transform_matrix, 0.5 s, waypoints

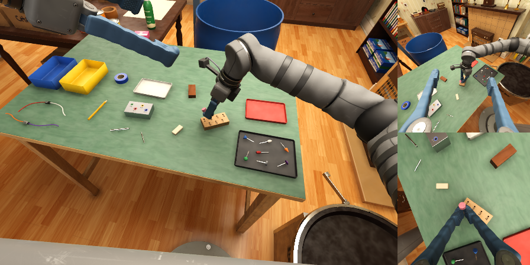R 557 3 74, 6 31 -95, 92 -40 -8, 1. L 418 108 427, 56 -61 -56, -81 -55 -22, 124. Camera 94 5 578, 60 4 -80, 7 -100 0
right matrix: 0.399 0.915 0.055 0.557 0.864 -0.395 0.311 0.003 0.306 -0.076 -0.949 0.074; gripper: 0.001
left matrix: 0.170 -0.808 0.564 0.418 -0.578 -0.545 -0.607 0.108 0.798 -0.223 -0.560 0.427; gripper: 0.124

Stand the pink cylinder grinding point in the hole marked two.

right matrix: 0.270 0.941 0.205 0.585 0.742 -0.339 0.578 -0.008 0.613 -0.004 -0.790 0.048; gripper: 0.000
left matrix: 0.171 -0.808 0.564 0.418 -0.579 -0.546 -0.606 0.109 0.797 -0.223 -0.561 0.427
